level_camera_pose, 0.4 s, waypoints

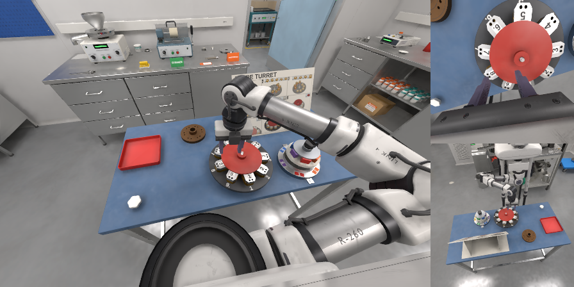R 55 407 329, -1 100 0, 100 1 6, 54. Base. Head -9 49. Camera 550, 0 75 66, 100 0 0
R514602332499600500600501506054 B500500500 E500500

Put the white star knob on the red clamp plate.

R485601321499600499582501557054
